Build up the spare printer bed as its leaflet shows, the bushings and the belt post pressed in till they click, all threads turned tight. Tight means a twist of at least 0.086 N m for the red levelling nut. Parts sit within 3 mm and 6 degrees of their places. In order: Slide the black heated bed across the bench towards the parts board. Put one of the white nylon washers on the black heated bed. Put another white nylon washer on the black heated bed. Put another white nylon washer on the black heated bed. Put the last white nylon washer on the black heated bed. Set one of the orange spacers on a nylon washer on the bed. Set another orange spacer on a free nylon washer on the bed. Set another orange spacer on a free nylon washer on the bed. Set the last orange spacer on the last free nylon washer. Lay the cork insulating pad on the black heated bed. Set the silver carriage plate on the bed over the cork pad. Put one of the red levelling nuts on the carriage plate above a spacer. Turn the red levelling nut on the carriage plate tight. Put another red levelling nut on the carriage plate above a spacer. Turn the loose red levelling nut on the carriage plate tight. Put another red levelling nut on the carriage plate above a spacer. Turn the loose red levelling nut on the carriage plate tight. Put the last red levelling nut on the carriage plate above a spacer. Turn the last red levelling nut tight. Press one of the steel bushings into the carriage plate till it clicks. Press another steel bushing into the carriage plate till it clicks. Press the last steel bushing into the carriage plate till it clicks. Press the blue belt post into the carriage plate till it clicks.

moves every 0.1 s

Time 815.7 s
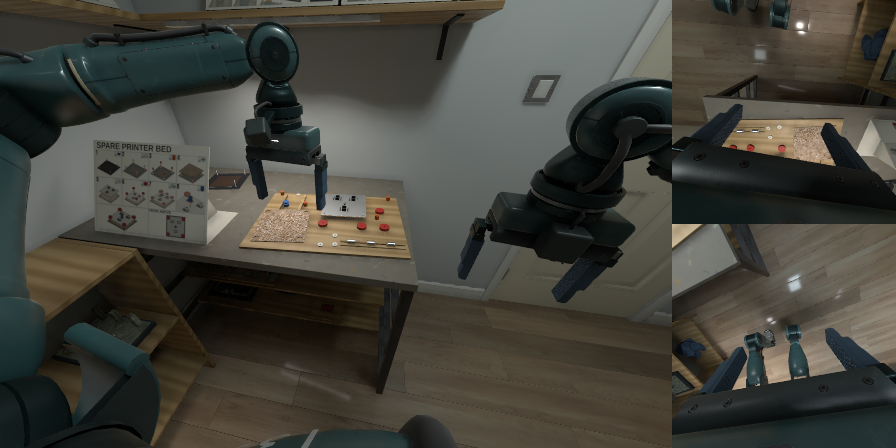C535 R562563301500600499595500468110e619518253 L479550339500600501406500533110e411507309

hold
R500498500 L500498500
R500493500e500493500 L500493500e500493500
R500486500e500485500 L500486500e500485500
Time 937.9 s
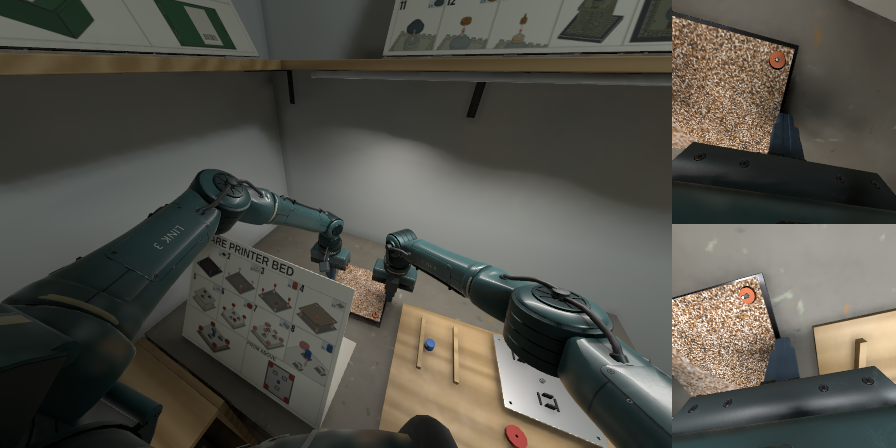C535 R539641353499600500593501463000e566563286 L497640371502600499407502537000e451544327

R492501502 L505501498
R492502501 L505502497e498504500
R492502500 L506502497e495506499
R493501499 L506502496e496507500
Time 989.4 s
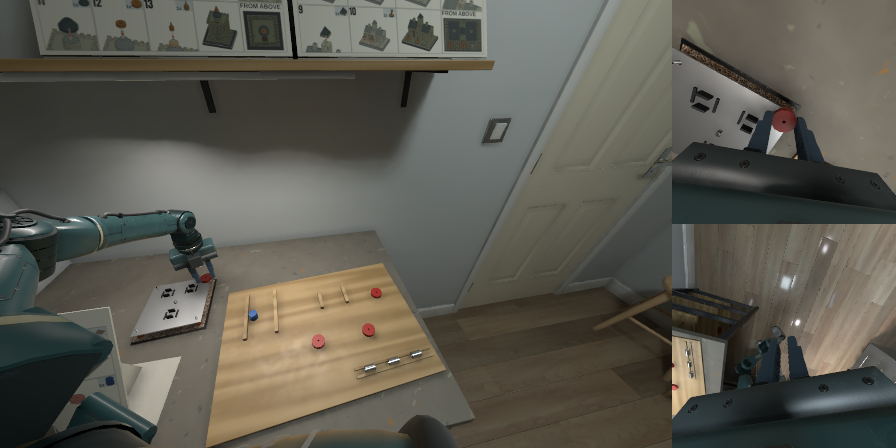C535 R632578249500600500566500425012e625542176 L397636369500600500578500562030e392548302

L500500500500445500500
L500500500500446501500
L500500500500446501500e501497501
L500500500500446500500
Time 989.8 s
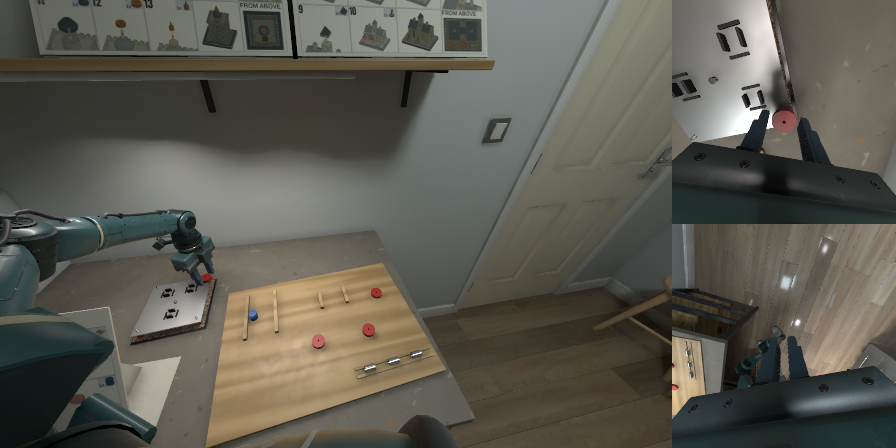C535 R632578249500600500566500425012e625542176 L397636369500600500509500600040e392548302

L500500501501446500500
L500501500500446500500
L500500499500446500500e501497503
L500500500500445500500
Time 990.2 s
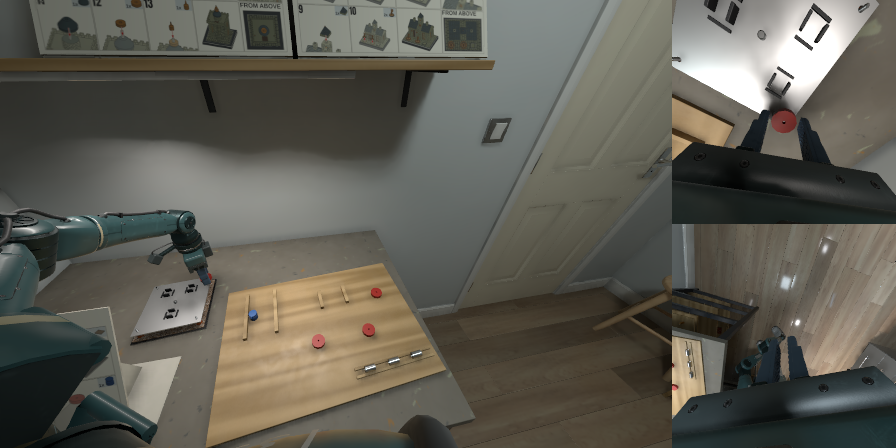C535 R632578249500600500566500425012e625542176 L397636369500600500436500577040e392547302

L500499500500445501500
L500500500500446501500
L500500500500446500500
L500500500500446500500e501498501
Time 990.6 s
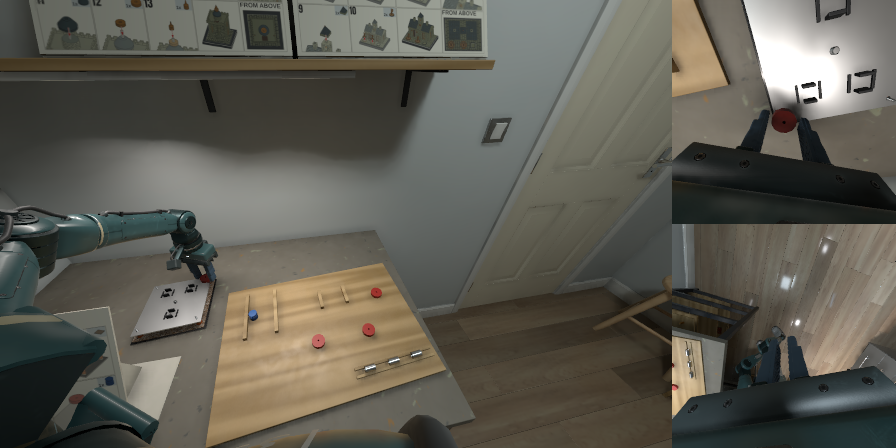C535 R632578249500600500566500425012e625542176 L397636369500600500400500507040e392547303

L500500500500446500500
L501500501501446500500
L500500500500446500500
L500500499500446501500e501496501
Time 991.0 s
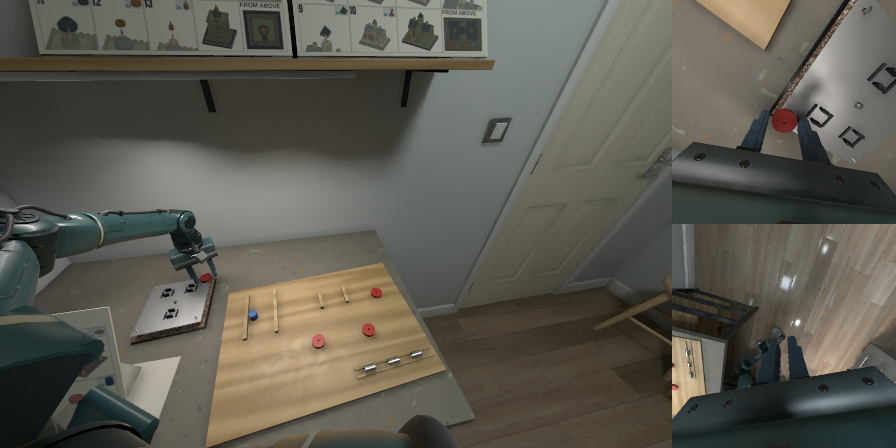C535 R632578249500600500566500425012e625542176 L397636369500600500425500434040e392546303

L500500500500445501500
L501500500501445500500
L500500500500446500500
L499500500500453500484e501497501
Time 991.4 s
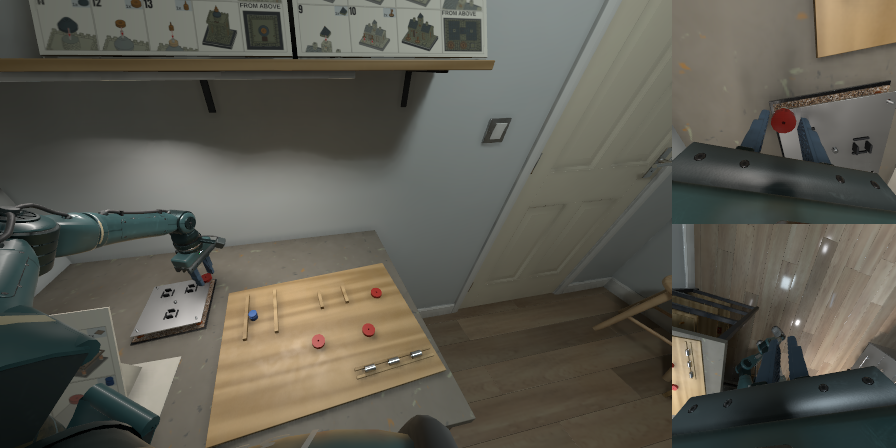C535 R632578249500600500566500425012e625542176 L397636369500600500495500400040e392546303

L500500500500490500500
L500500500500530500500
L500499500500550500500
L500499500500554500500
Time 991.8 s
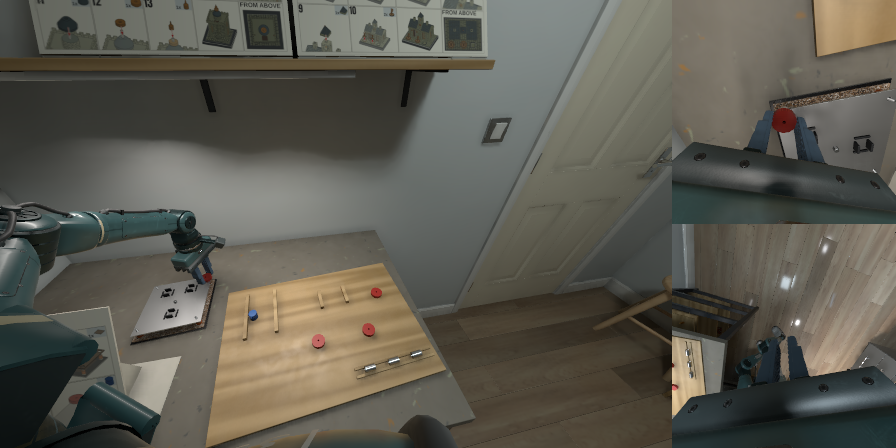C535 R632578249500600500566500425012e626542176 L397636369500600500474500403030e392546303

L500499500500555500492e499500499
L500499500500555499500
L500499500499554499500
L500499500499555500500e500501499
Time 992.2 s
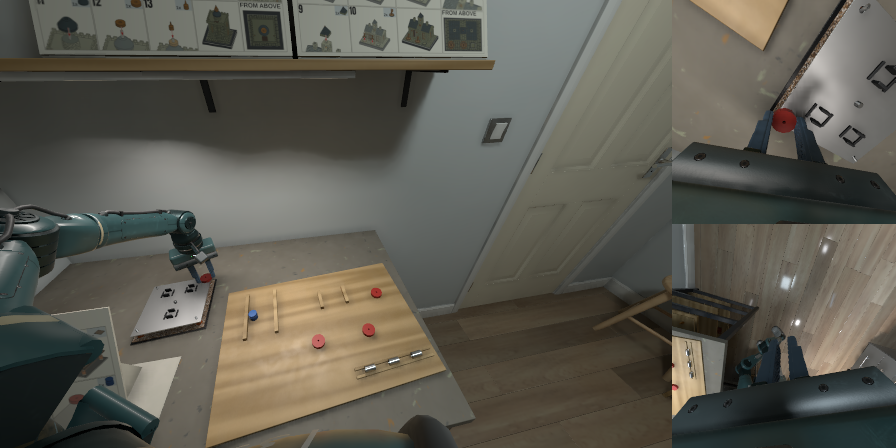C535 R632578249500600500566500425012e625542176 L397636369500600500418500443030e392547303

L500499500500555500500
L500499500500555500500
L500500500500554500500e501498502
L500500500500554499500
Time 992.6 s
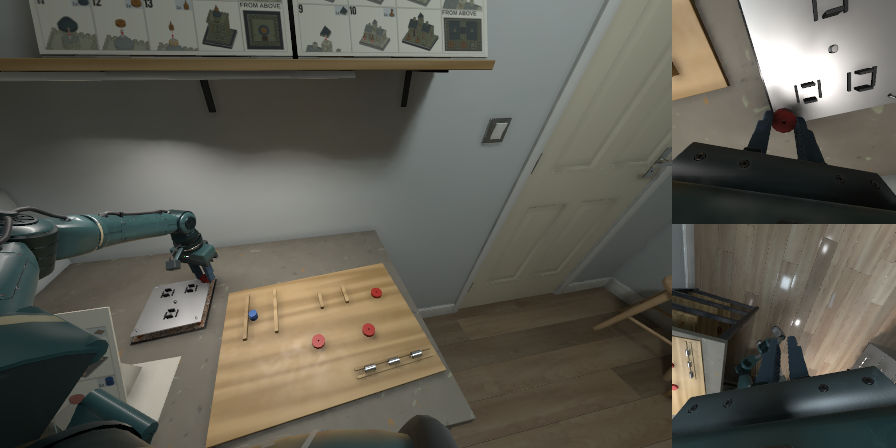C535 R632578249500600500566500425012e625542176 L397636369500600500404500529030e392547303

L500500500499554499500
L500499500499555500500
L500500500499555500500
L500500499499555499500
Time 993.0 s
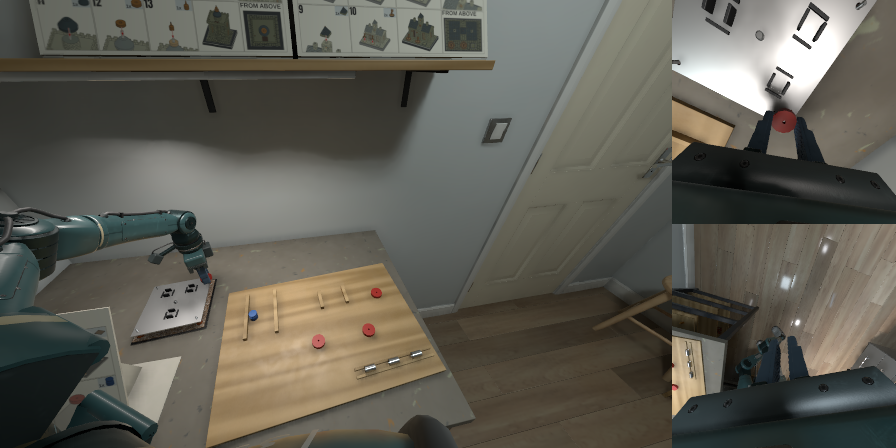C535 R632578249500600500566500425012e625542176 L397637369500600500454500589030e392548302

L500500499499554499500e500499499
L500500500499555500500
L500500500499555500500
L500500500499554500500
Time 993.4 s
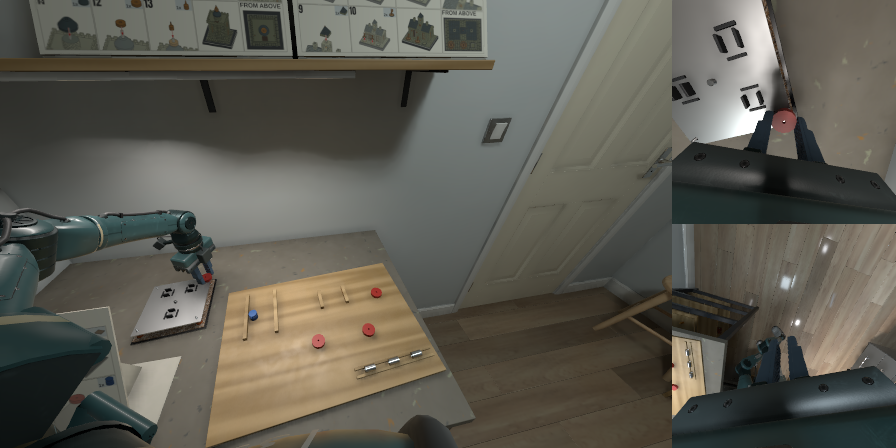C535 R632578249500600500566500425012e625542176 L397636369500600500532500595030e392548302

L500500500499554500500e501498500
L500500500499552500500
L500500500500495500500
hold
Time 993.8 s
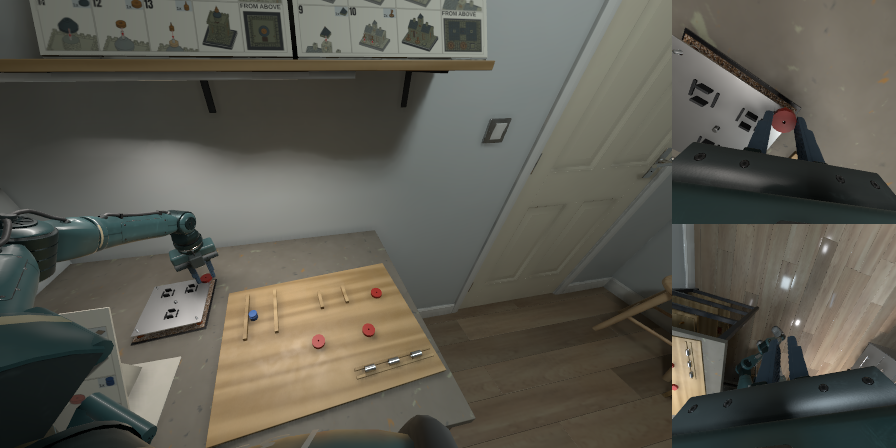C535 R632579249500600500566500425012e625542176 L397637369500600500571500570030e392548302

hold
hold
hold
L500500500500513500500
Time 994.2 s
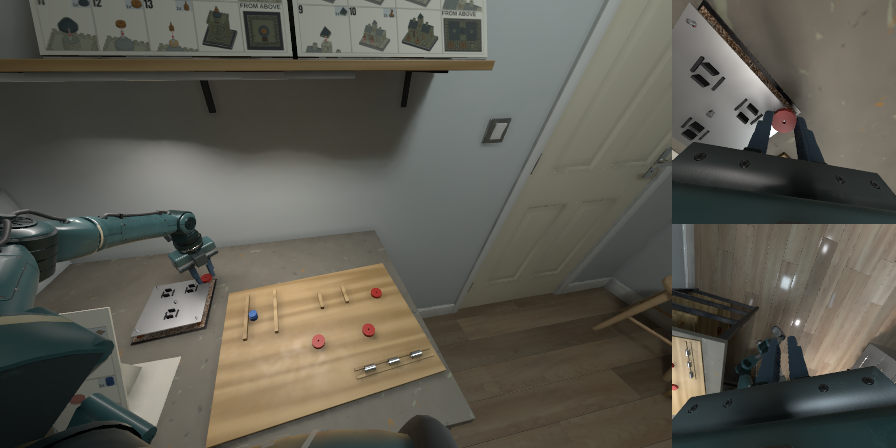C535 R632579249500600500566500425012e625542176 L397637369500600500563500578030e392548302

L500500500500523500500
L500500500500518500500
hold
hold
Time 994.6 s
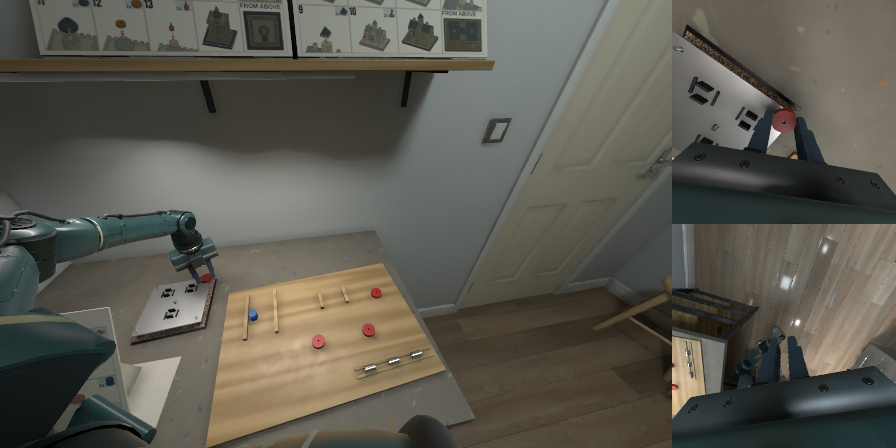C535 R632579249500600500566500425012e625542176 L397637369500600500578500563030e391548302

hold
L500500500500508500500
L500500500500514500500
L500500500500511500500
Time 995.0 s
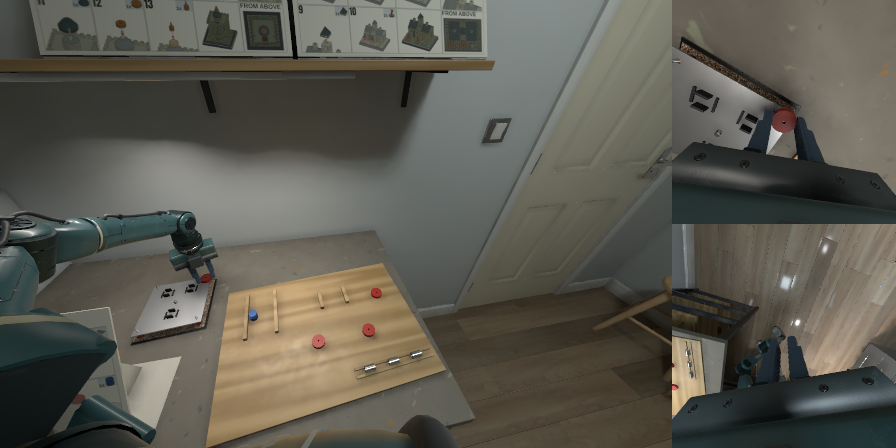C535 R632579249500600500566500425012e625542176 L397637369500600500585500553030e391548302

hold
hold
L500500500500500500513
hold
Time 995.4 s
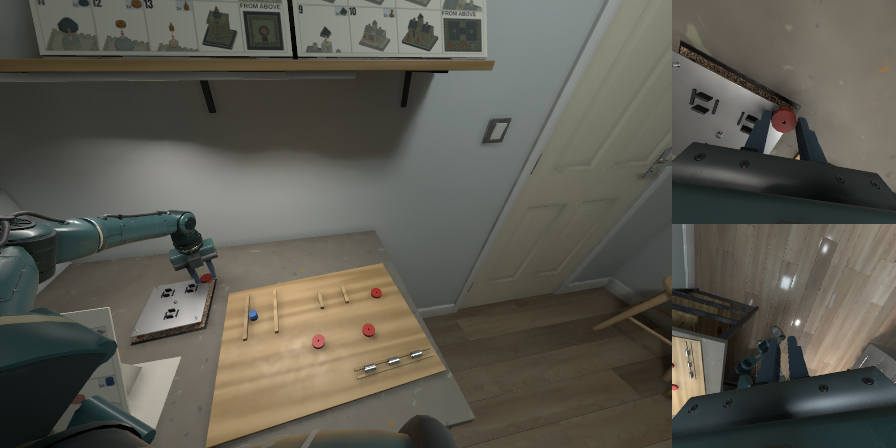C535 R632579249500600500566500425012e625542176 L397637369500600500585500552039e391549302

hold
hold
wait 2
L506488500
L514478499
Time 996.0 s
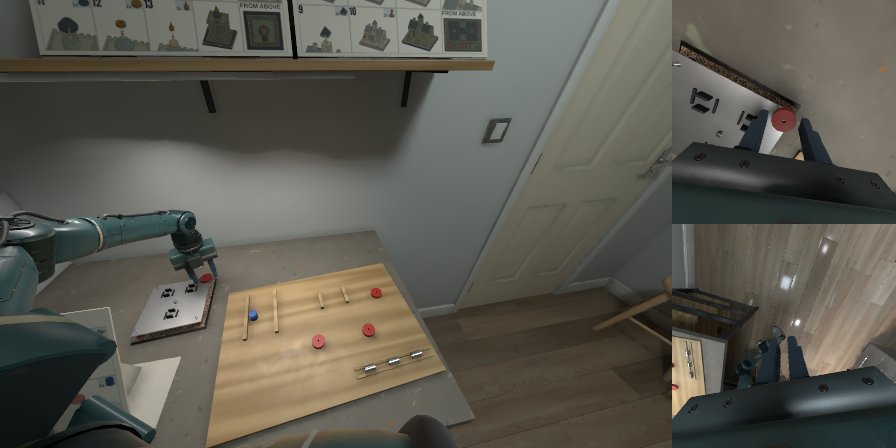C535 R632579249500600500566500425012e626542176 L398635369500600500585500552043e391548301

L531481497
L547491496
L555497496e509497511
L556498496e512496513
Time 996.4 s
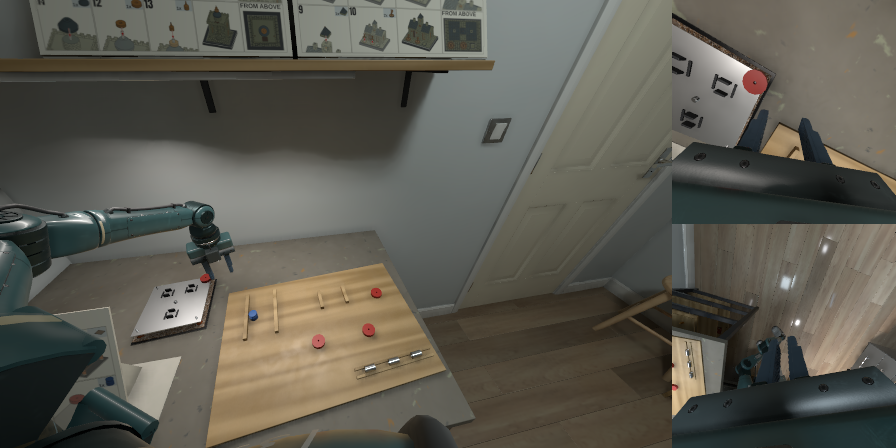C535 R632578249500600500566500425012e625542176 L415629368500600501585500552043e392545302

L556497495e514498514
L555497495499499499500e517500516
L556499495e521500519
L555499496500499500500
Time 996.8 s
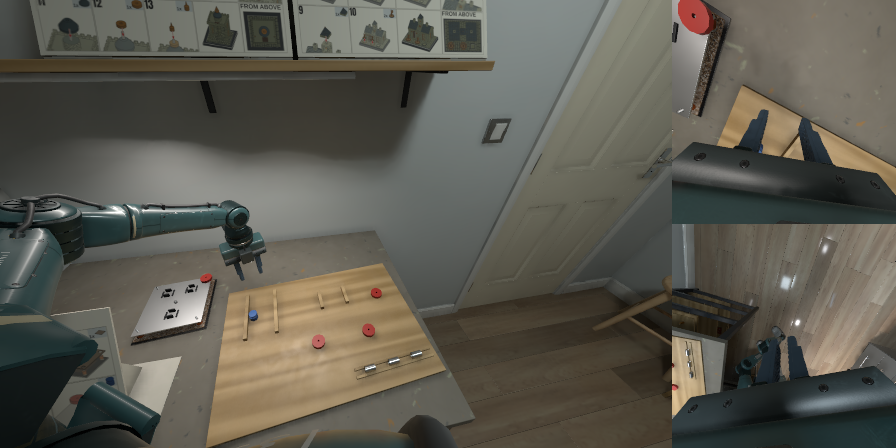C535 R632578249500600500566500425012e625542176 L438629366500600500585500553043e399545309

L556498496
L555499495
L555500495
L556500496
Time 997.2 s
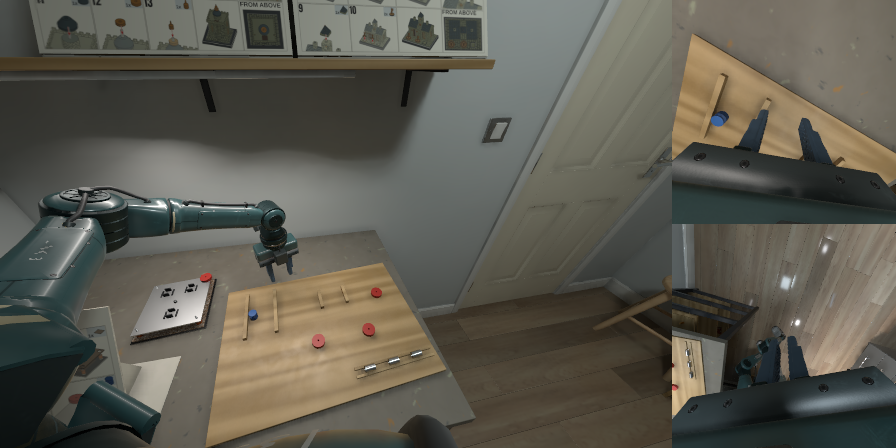C535 R632578249500600500566500425012e626542176 L462628364500600500584500554043e410546317

L555500496e536501517
L555500495500499500500e541501517
L555500496e540503513
L556501496e543505511
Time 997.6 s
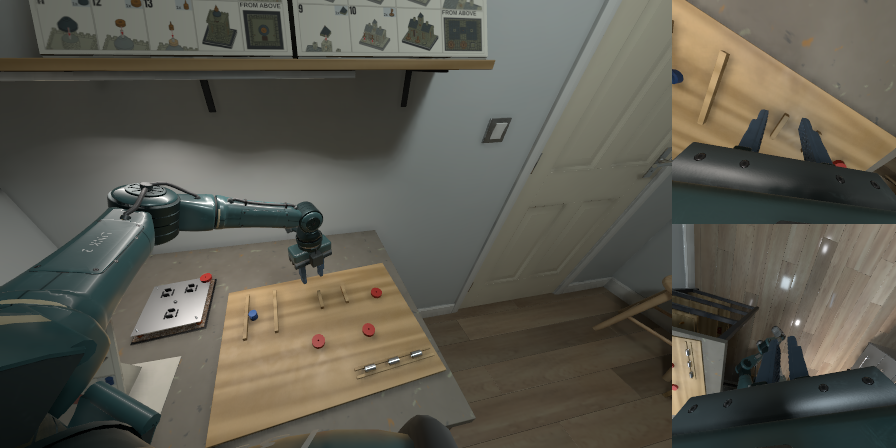C535 R632578249500600500566500425012e625542176 L486628362500600500584500554043e427547324

L556502495e546506509
L556503495e548506506
L556504495e548507502
L554505496e550508499
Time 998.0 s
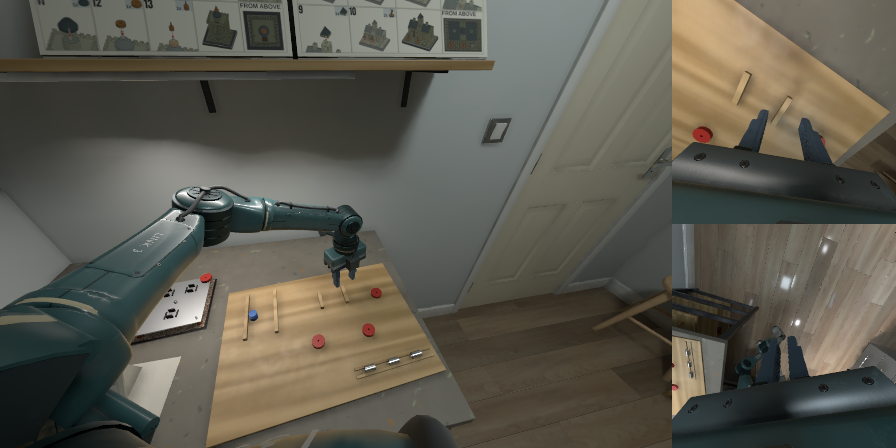C535 R632579249500600500566500425012e625542176 L510629360500600500584500554043e447550327

L551506496501499500500
L547506496
L536504497
L524503498500500499500
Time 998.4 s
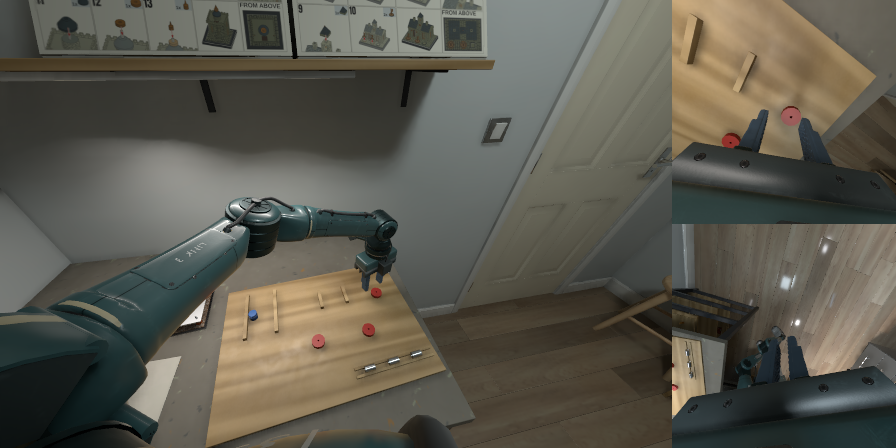C535 R632578249500600500566500425012e625542176 L529631359499600500583501555043e466554324

L511502500
hold
hold
hold
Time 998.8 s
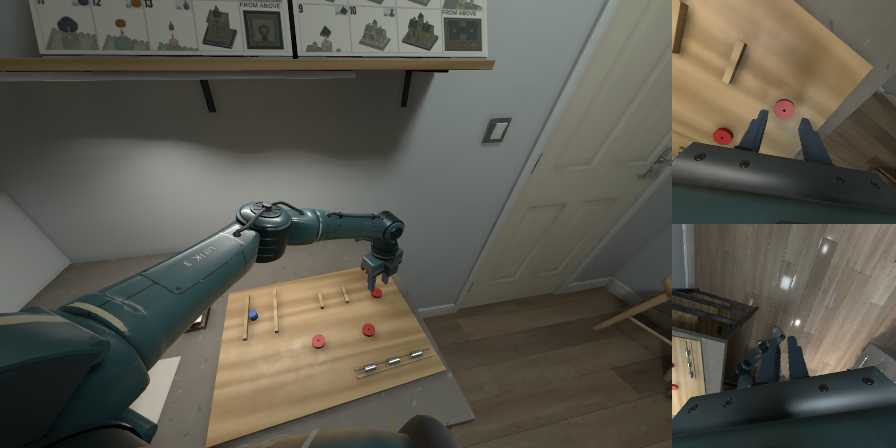C535 R632578249500600500566500425012e625542176 L532632359500600500583500555043e469555323

hold
hold
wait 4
L500511500
L500522500
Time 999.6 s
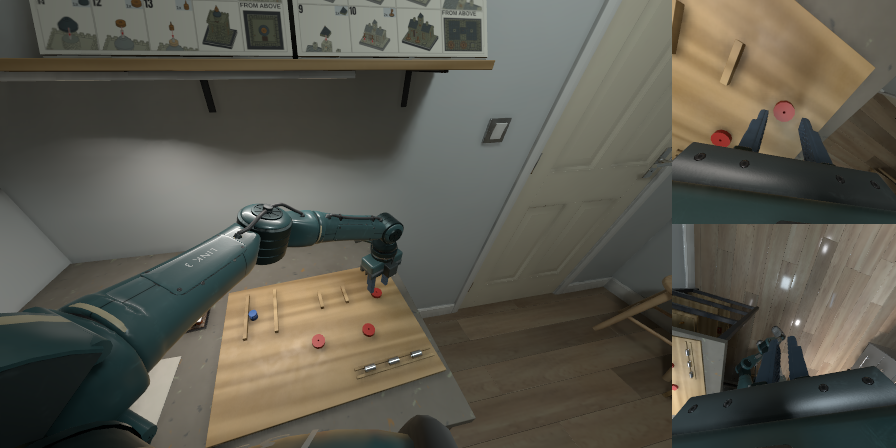C535 R632578249500600500566500425012e626542176 L532635359500600500583500555043e470556323

L500524499
L501518500
L501510500
hold
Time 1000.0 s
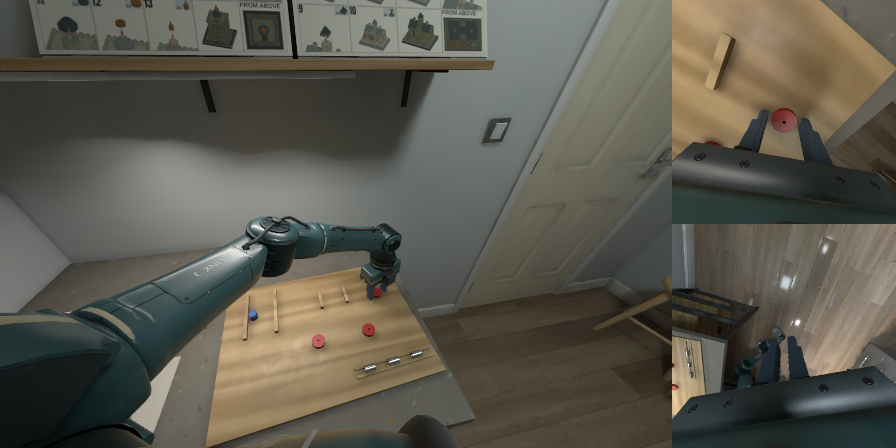C535 R632578249500600500566500425012e625542176 L532641359500600500583500555043e472561321

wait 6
L500500500500500500481
hold
hold
hold
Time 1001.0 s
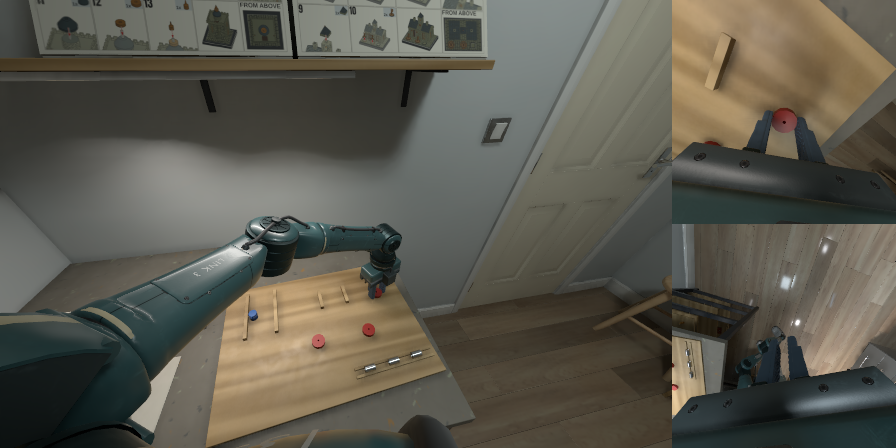C535 R632578249500600500566500425012e625542176 L532641359500600500583500555032e472561321

hold
hold
hold
L500500500500500500490
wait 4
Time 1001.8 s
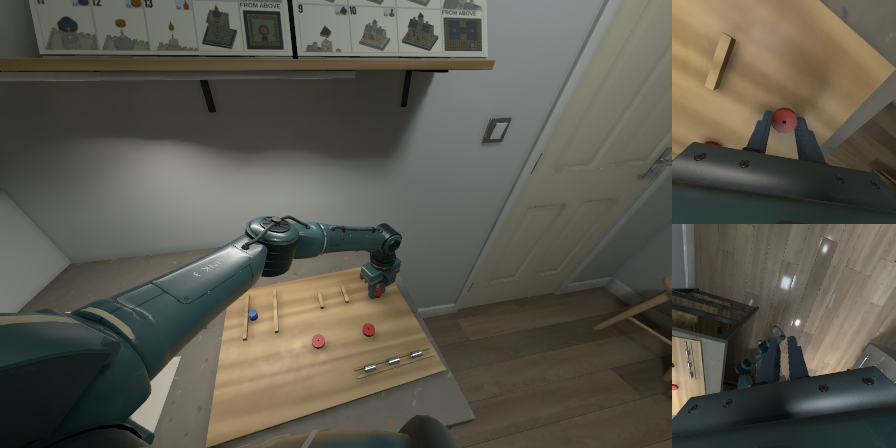C535 R632578249500600500566500425012e625542176 L532641359500600500583500555032e472561321

L500486500
L497472499500499500500e489480509
L482470497500495500500
L464478494500490500500
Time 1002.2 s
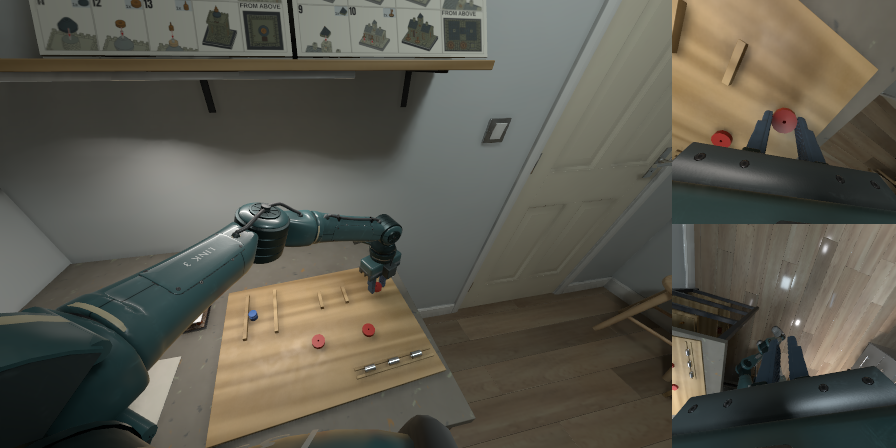C535 R632579249500600500566500425012e625542176 L529633358500600501582499558032e466554324

L451487492499487500500
L447493491499486500500
L446497490499485501500e447489501
L445498490499484501500e448489497
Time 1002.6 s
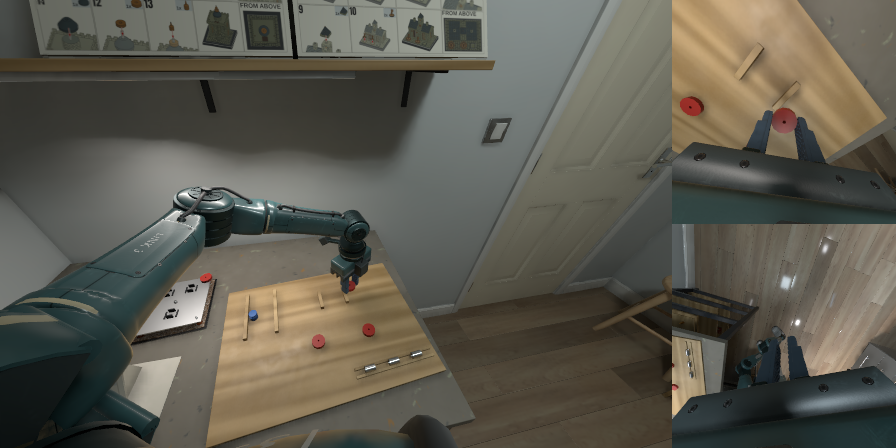C535 R632579249500600500566500425012e625542176 L508629354500600501569499573032e442549327

L445498490499485500500e449492493
L445499490500485500500e449492489
L446499491500485501500
L446499490499485501500
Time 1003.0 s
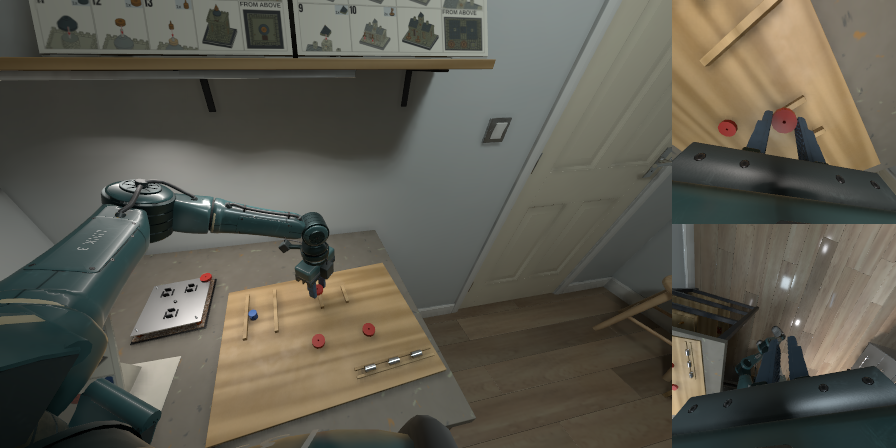C535 R632578249500600500566500425012e626542176 L488628351500600501553499585032e421545322

L446499491499485500500
L447500491500485500500
L447500490500485500500
L447500490500486501500
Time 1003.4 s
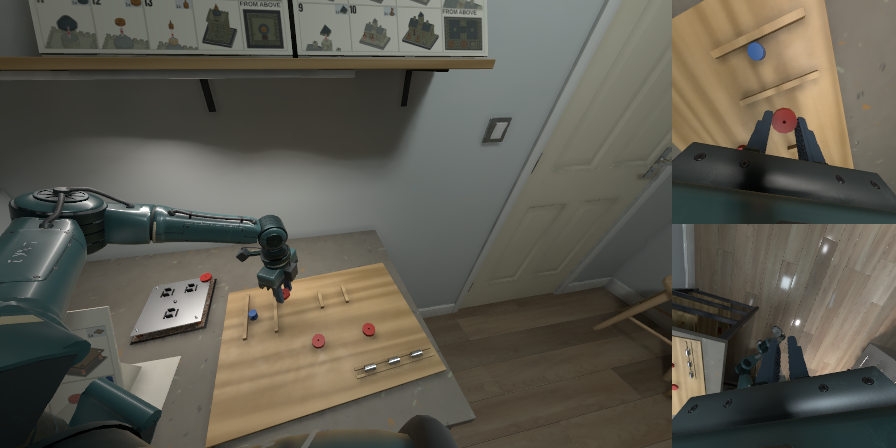C535 R632578249500600500566500425012e626542176 L462627346500600501530499595032e401544311

L447501490499486501500
L446501491499485500500e467495467
L446502491500485500500
L447502490500485500500
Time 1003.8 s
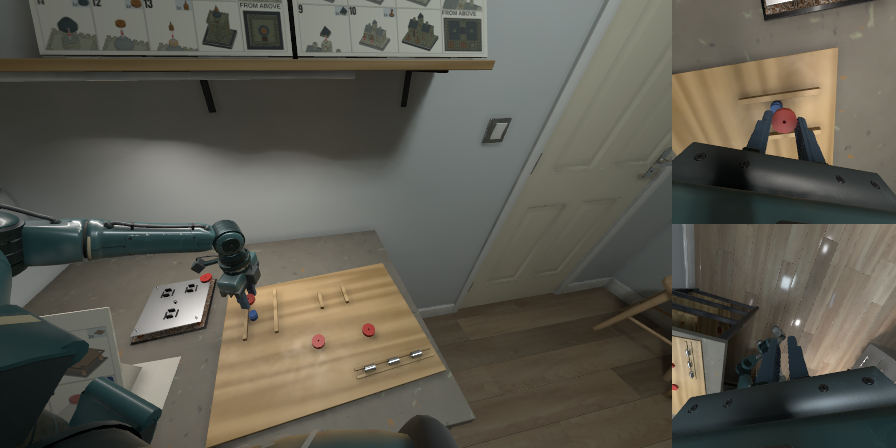C535 R632578249500600500566500425012e625542176 L439628342500600500509500600032e387543297

L447504490500485501500
L447505491500485501500
L449506492500486500500
L455506492500488500500
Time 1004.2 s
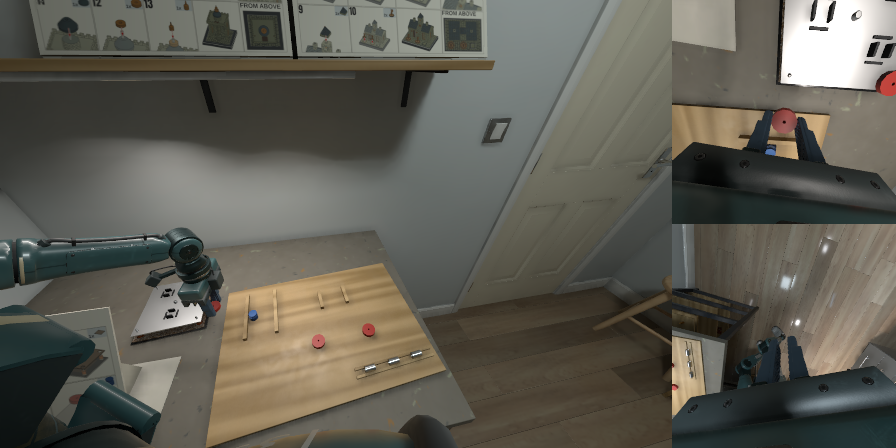C535 R632578249500600500566500425012e625542176 L417630338500600500487500599032e378543282

L466505494500491501500
L478503496500494501500
L489501499500497500500
hold
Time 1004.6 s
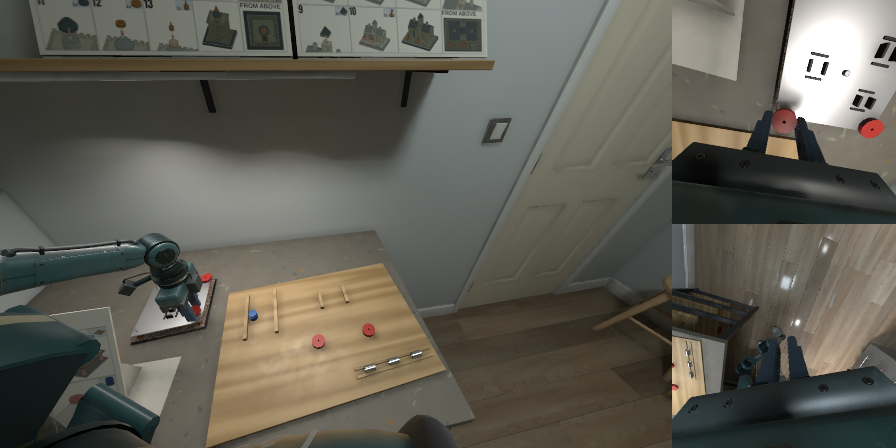C535 R632578249500600500566500425012e625542176 L406632336500600500477500597032e376542276

L500500500
hold
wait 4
L500504500
L500508499
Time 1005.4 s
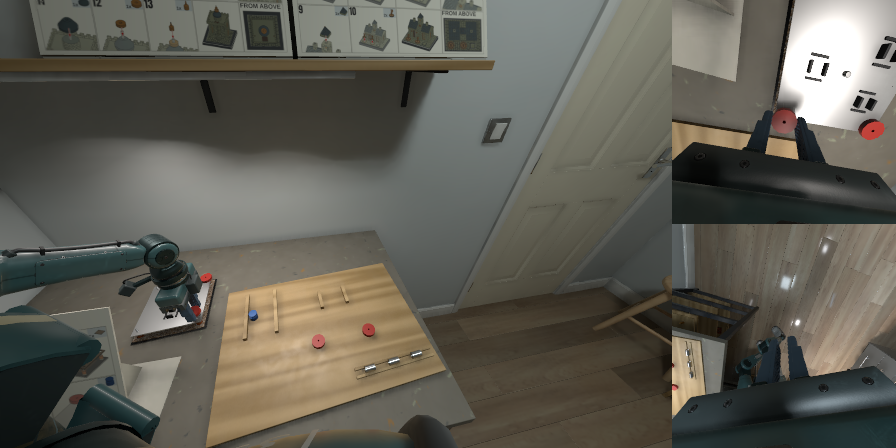C535 R632578249500600500566500425012e625542176 L406633336500600500478500597032e376542277

L500508499
L500507500
L499506500
L499506500
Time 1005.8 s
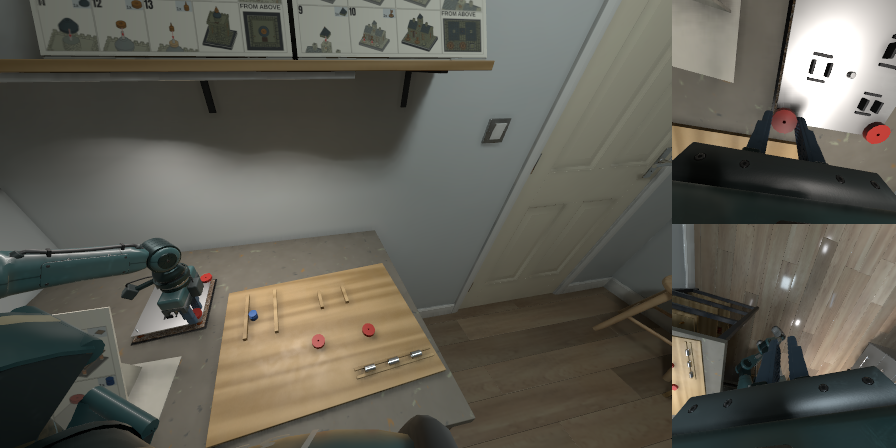C535 R632579249500600500566500425012e625542177 L406635336500600500477500597032e376543278

hold
hold
hold
L499504499
L499502499
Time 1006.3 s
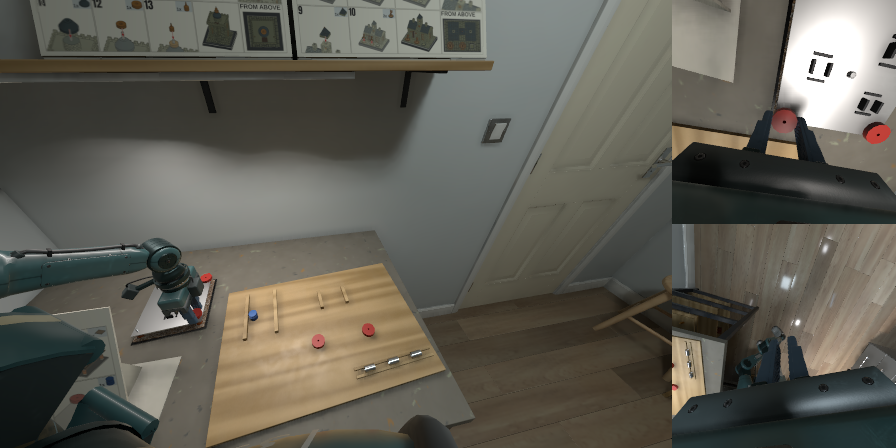C535 R632579249500600500566500425012e625542177 L406635336500600500477500597032e376543278

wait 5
L500502499
hold
L500502500
hold
L499502501
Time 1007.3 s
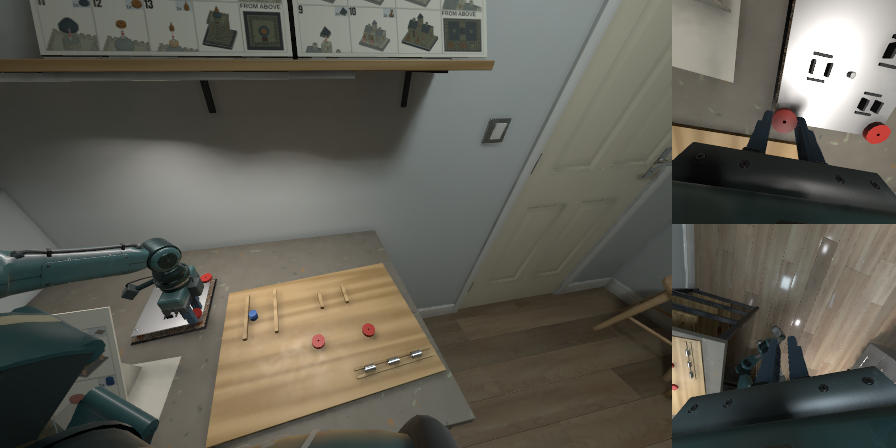C535 R632579249500600500566500425012e625542176 L406635336500600500477500597032e376543278

hold
L498502500
L498502499
L498502498
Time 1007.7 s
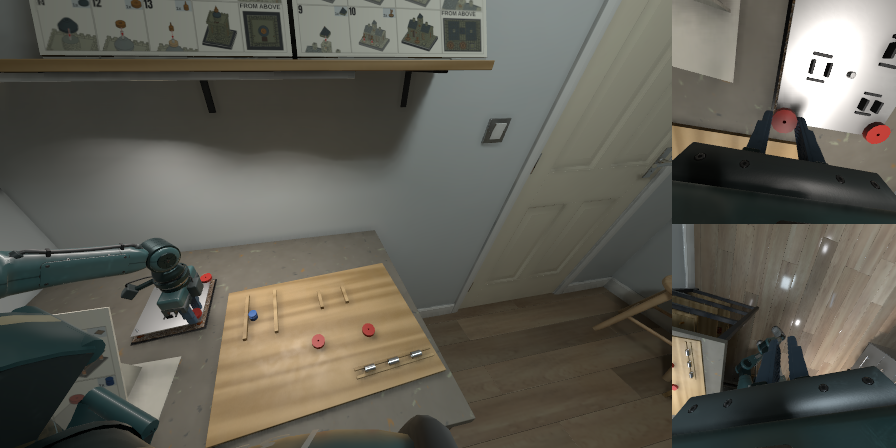C535 R632579249500600500566500425012e625542176 L406635336500600500478500597032e376543278

L499502498
L500502498
L501502500
L500503501
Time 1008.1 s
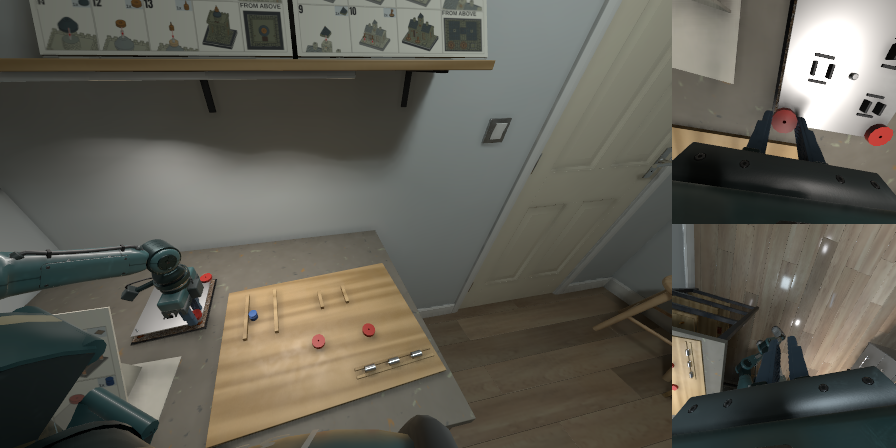C535 R632578249500600500566500425012e625542176 L406636335500600500477500597032e376543278

L500503501
hold
hold
L500500500500522500500
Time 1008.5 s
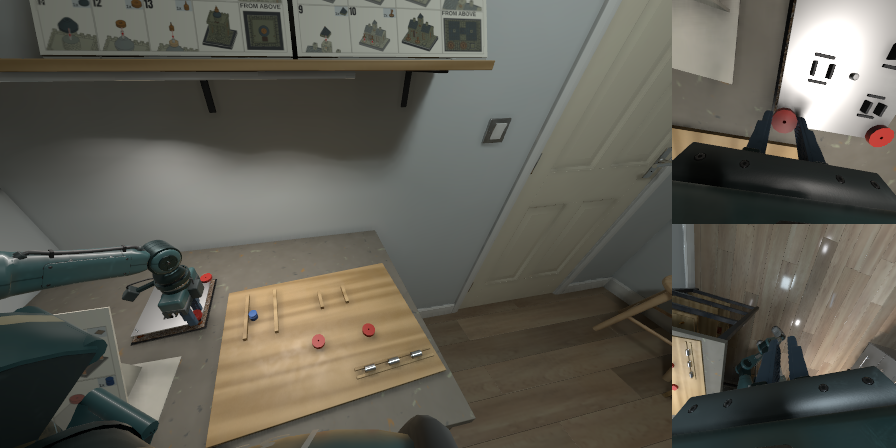C535 R632578249500600500566500425012e625542176 L406636336500600500480500598032e376543278

L500500500500544500500
L500500501500554499500
L500500501500555499500
L500501501500554500500
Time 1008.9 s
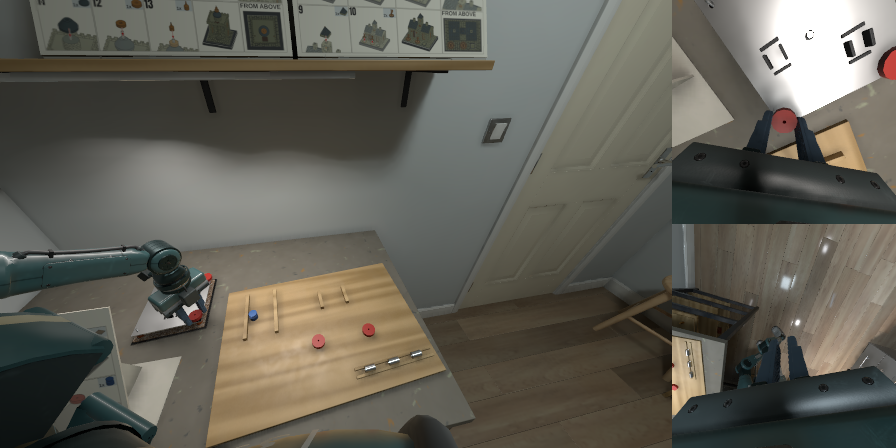C535 R632578249500600500566500425012e625542176 L406636336500600500555500583032e376543278

L500501501500554500500
L500501501500555499500
L500501501500555499500
L500501501500554499500
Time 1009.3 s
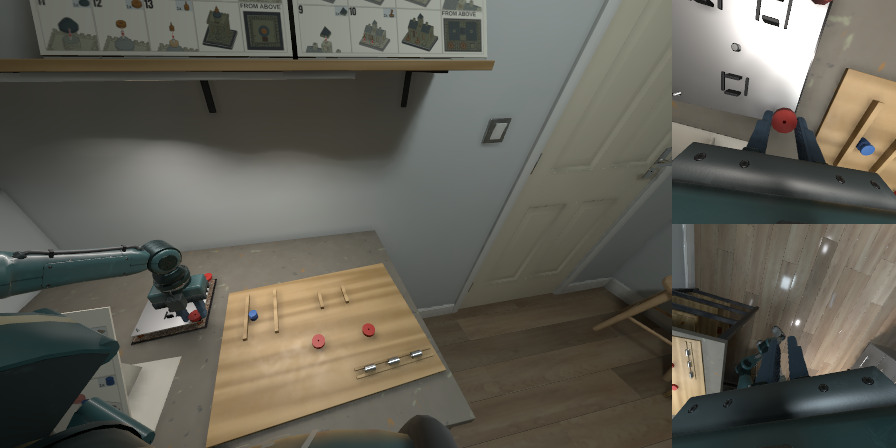C535 R632578249500600500566500425012e625542176 L406636336500600500598500519031e376543279

L501501501500551500500
L501501501500533500500
hold
L501501501500502499500
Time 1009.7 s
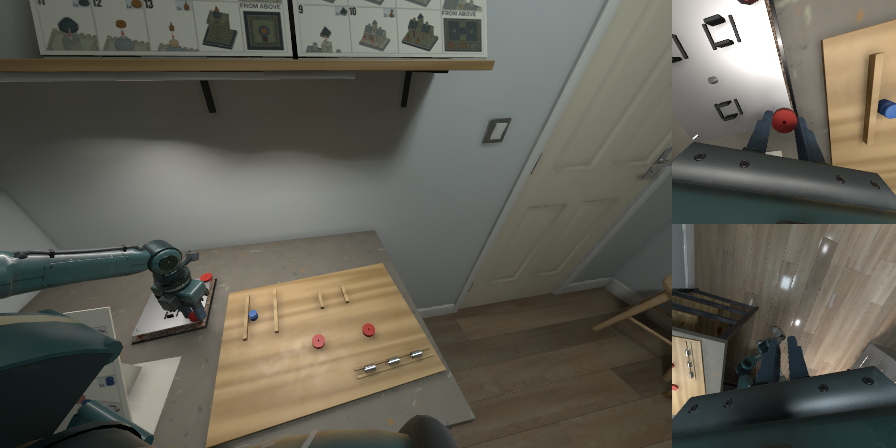C535 R632578249500600500566500425012e625542176 L406636336499600500598500480031e376543279

hold
hold
L500500500500500500500
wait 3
L500500500501478500510
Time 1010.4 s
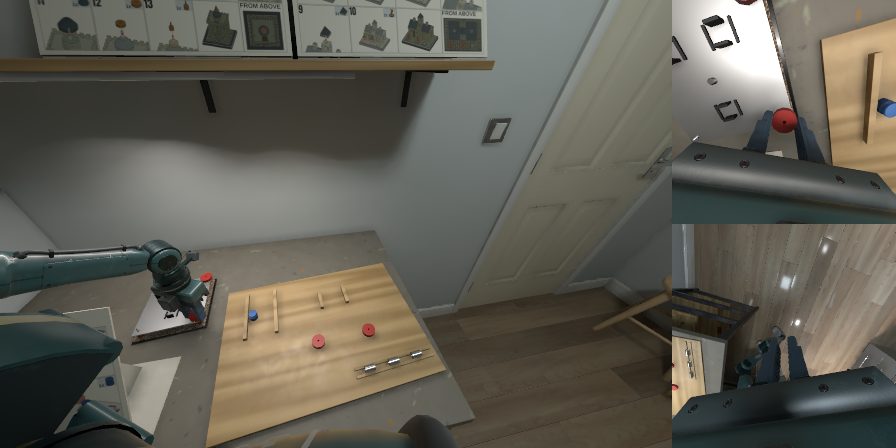C535 R632578249500600500566500425012e625542176 L406636336500600500598500479031e376543278

L501500500501456500508
L500501500500447500500
L500501500500447500500
L500500500500448501500
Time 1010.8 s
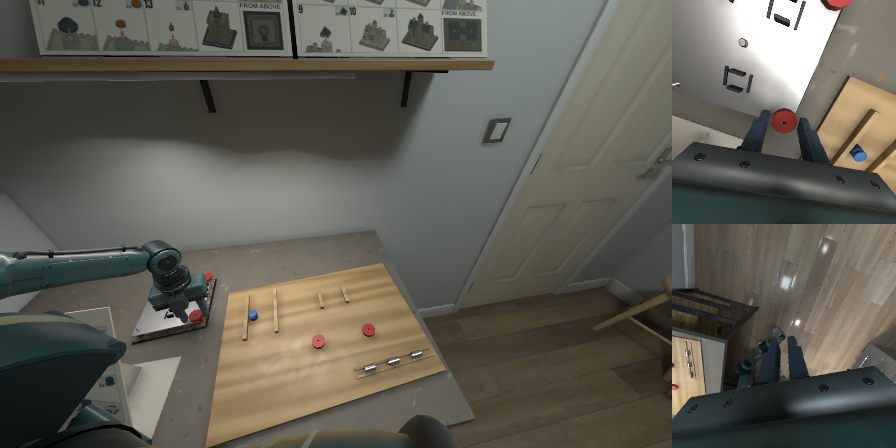C535 R632578249500600500566500425012e625542176 L406636336500600500589500546039e376543278

L500500500500447501500
L500500500500448500500
L500500500500447500500
L500500500500447500500
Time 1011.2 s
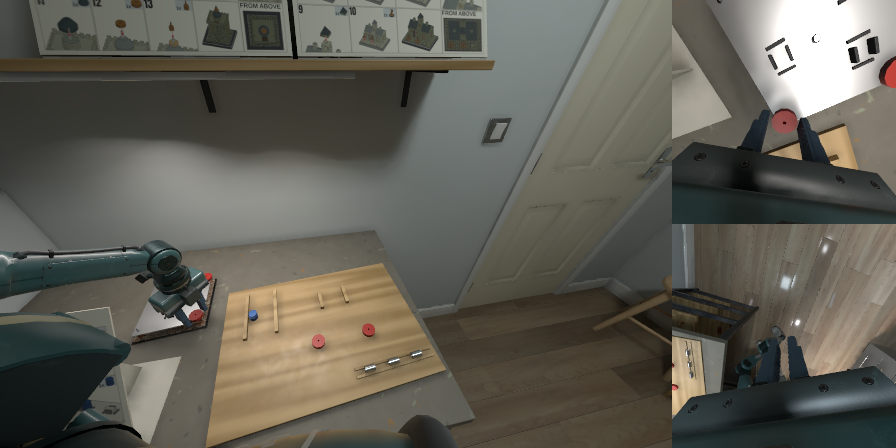C535 R632578249500600500566500425012e625542176 L406636336500600500531500595039e376543278

L500500500500448500500
L500500500500447500500
L500500500500447501500
L500500500500448501500
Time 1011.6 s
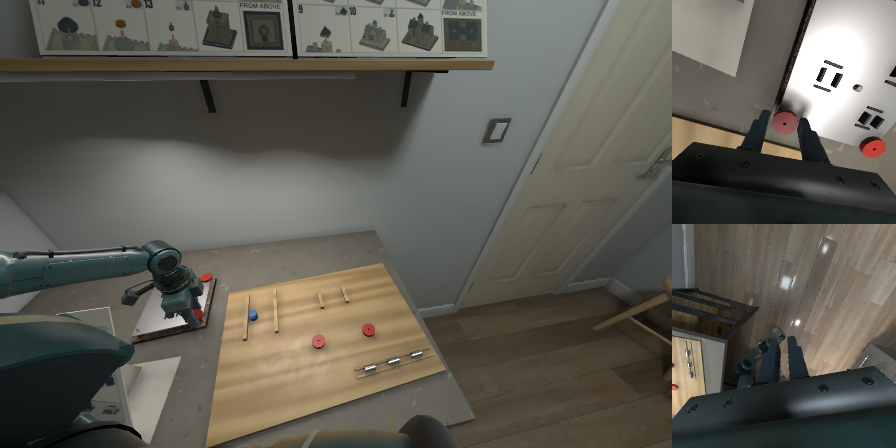C535 R632578249500600500566500425012e625542176 L406636336500600500455500589039e376543278

L501500500500448500500
L500500500500447500500
L500500500500448500500
L500500500500447500500
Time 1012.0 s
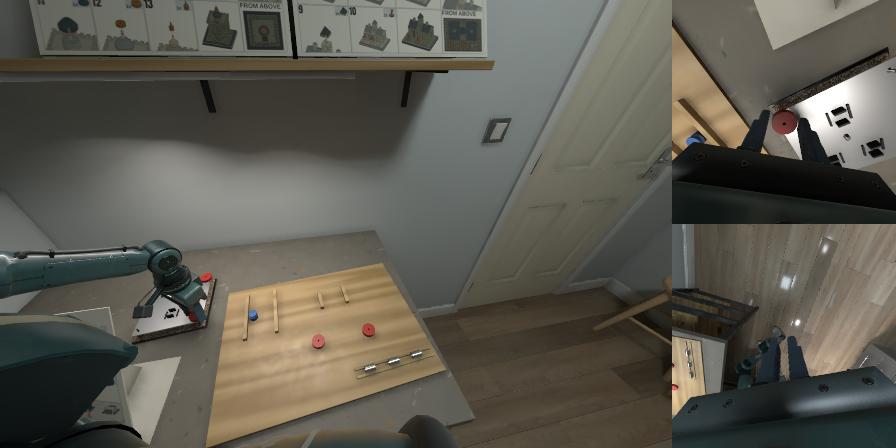C535 R632578249500600500566500425012e625542176 L406636336500600500406500533039e376543279

L500500500500447500500
L500500500500447501500
L500500500500447501500
L500500500501448500500
